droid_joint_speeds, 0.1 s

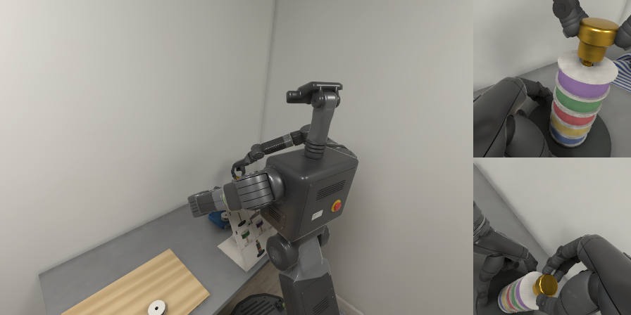R joints 94 32 -117 90 66 -33 43, 550 -97 166, 1 -1 -100, 84 54 1, 23, tips 16 27 125, 24 65 126, 5 64 125, -11 43 56, -22 42 51. L joints 53 13 -86 58 57 -10 58, 554 -74 27, -5 -67 -74, -99 15 -7, 90, tips 17 6 124, 23 -99 126, 7 -99 125, -10 -40 66, -22 -39 59. Torso joints 396. Base. Camera -401 576 828, 75 -52 -41, -54 -84 6

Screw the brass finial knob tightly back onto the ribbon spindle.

[-0.02, 0.00, 0.00, -0.01, -0.02, 0.01, 0.01, 0.92, 0.000, 0.000, 0.000, 0.000, 0.000, 0.000, 0.000, 0.000, 0.000, 0.000, 0.000, 0.000, 0.000, 0.000, 0.000, 0.00, 0.00, 0.00, 0.00, 0.00, 0.00, 0.00, 0.10, 0.000, 0.000, 0.000, 0.000, 0.000, 0.000, 0.000, 0.000, 0.000, 0.000, 0.000, 0.000, 0.000, 0.000, 0.000, 0.000, 0.000, 0.000, 0.00]
